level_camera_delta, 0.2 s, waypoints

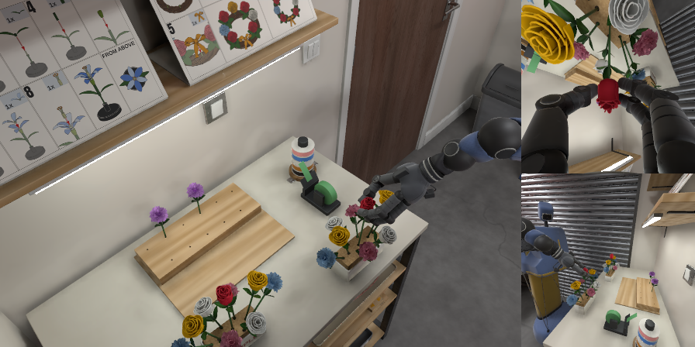R 228 907 743, -72 70 2, -5 -2 -100, 29, tips 0 -27 176, 15 25 178, -15 23 178. Base. Camera 1156, -4 72 70, 100 6 0

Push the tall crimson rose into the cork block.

R500499500500500500509t500494500i500506500m500507500 B500500500
